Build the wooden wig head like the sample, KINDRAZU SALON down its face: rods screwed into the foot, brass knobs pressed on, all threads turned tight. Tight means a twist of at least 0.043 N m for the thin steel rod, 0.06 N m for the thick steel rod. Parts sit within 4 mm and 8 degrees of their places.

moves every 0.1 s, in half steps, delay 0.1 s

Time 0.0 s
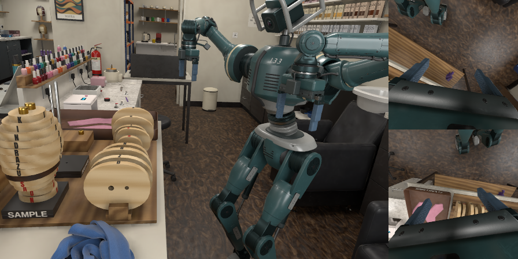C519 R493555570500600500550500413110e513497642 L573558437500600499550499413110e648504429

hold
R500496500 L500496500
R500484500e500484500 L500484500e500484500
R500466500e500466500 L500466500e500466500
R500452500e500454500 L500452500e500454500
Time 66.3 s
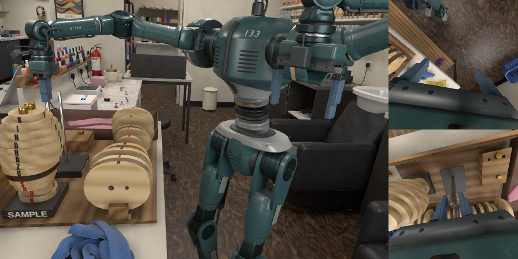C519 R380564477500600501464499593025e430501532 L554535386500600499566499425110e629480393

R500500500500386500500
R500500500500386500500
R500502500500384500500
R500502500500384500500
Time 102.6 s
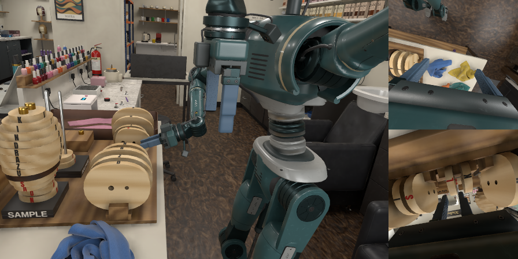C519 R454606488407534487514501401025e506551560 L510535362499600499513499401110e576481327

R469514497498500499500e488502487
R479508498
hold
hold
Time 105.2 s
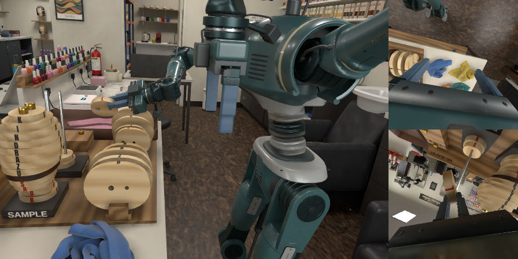C519 R423560480404524511510571430017e484527546 L510535362499600499513499401110e576480327

R432442479563500509500e465456442
R430446477562500508500e471460444
R427450478560500506500e476460445
R425466481553500506500e482470450
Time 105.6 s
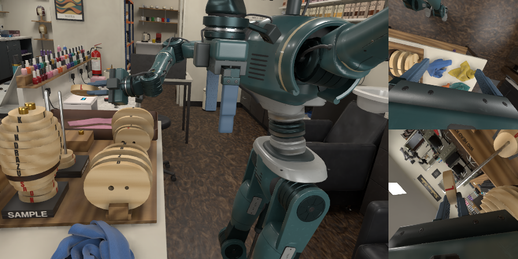C519 R408549475403511520504595468017e478519534 L510535362499600499513499401110e576481327

R423484482547500506500e484484447
R428502483536498504500e489496454
R435512487526498504500e492506459
R454512492516500503500e496510471
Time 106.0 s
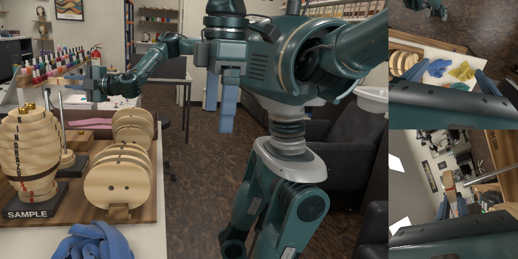C519 R395547472402502521501600494017e475517524 L510535362499600499513499401110e576481327

R473510495510500501500e497508479
R487506497
hold
hold
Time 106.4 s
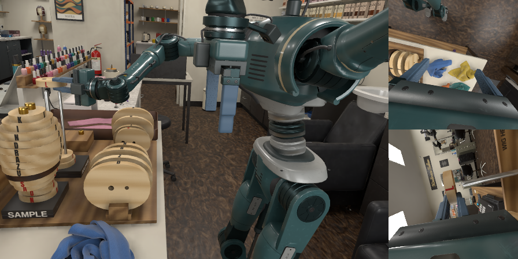C519 R389548471402500521500600500017e475518521 L510535362499600499513499401110e576481327

hold
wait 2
R502504504500498500500
R503508505
R502510504
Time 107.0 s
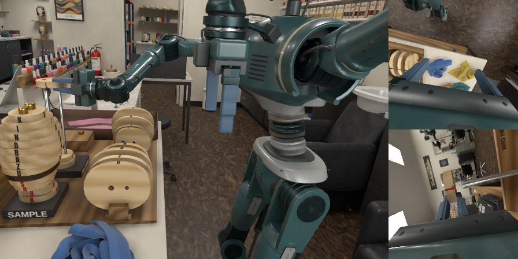C519 R390549472402500520500600500017e475518522 L510535362499600499513499401110e576481327

R502510501
R500510500
R500512500
R500512500
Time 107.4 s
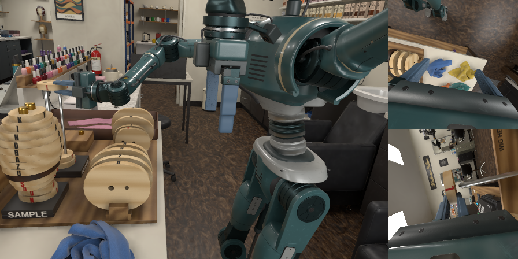C519 R390551472402500520500600500017e475520521 L510535362499600499513499401110e576481327

R501512498
R500512500
R500512500
R500510500
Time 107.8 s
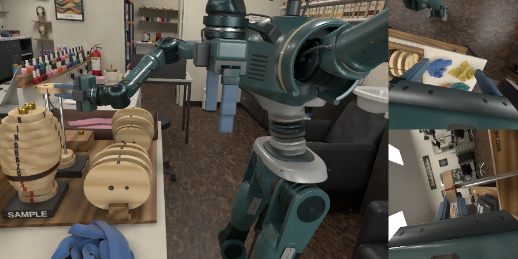C519 R390554472402500520500600500017e475521521 L510535362499600499513499401110e576481327

R500510500
hold
hold
hold
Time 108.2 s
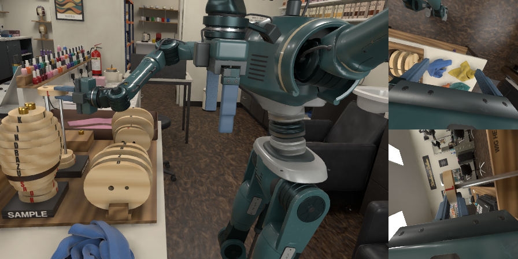C519 R390555472402500520500600500017e475522521 L510535362499600499513499401110e576481327

R500508500
R500518500500500500531
R500532500
R500542500e502520486
R500558500e502528479
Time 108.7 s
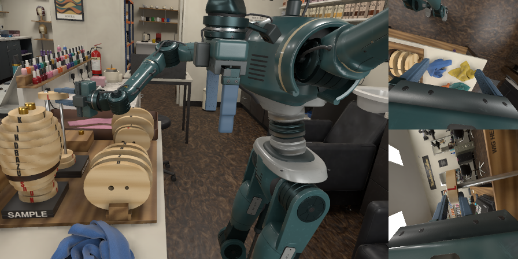C519 R390560472402500520500600500034e475525519 L510535362499600499513499401110e576481327

R500568500500500497500
R500582500497500485500
R497586500493500471500
R497594500491500458500
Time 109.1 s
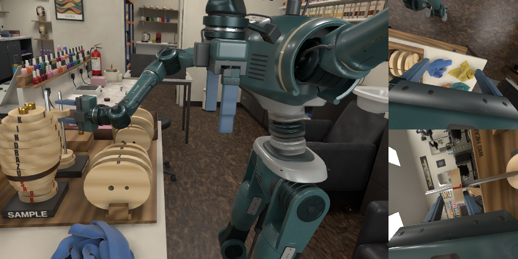C519 R389575472402507520507600499048e476533516 L510535362499600499513499401110e576481327

R498596499490500453500e504512493
R498594499490500450500e503508490
R500586500489500451500e502508488
R500572503487500450500
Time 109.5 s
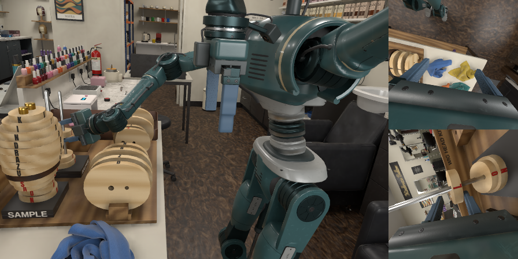C519 R389597472413545519544589491048e477535513 L510535362499600499513499401110e576481327

R500552500489498451500
R501530498489498457500
R507514495493500468500
R517504496497500482500
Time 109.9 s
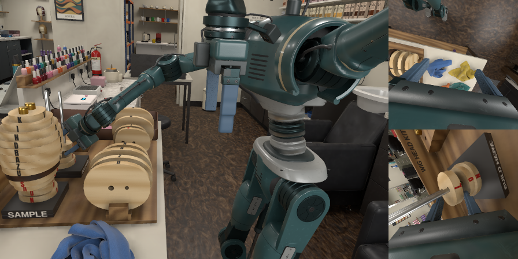C519 R389604472428568515567573486048e477535511 L510535362499600499513499401110e576481327

R525502495498500493500
R525500498
R518500497
R510500498
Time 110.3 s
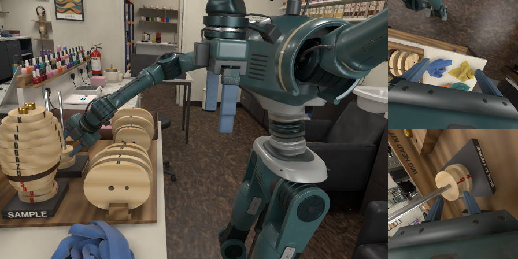C519 R394605471432572514571569485048e477534515 L510535362499600499513499401110e576481327

hold
hold
hold
R507484498
R515464497
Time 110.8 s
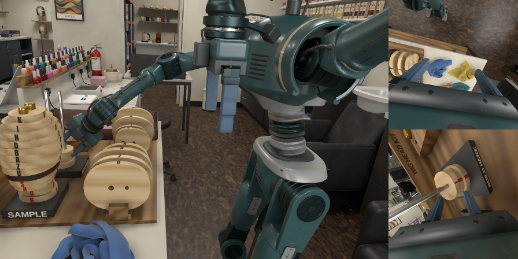C519 R395605471432572514571569485048e477534515 L510535362499600499513499401110e576481327

R528434498499500502500e495458540
R544418503495502503478e498446558
R557420519485506506500
R566440543475510508500
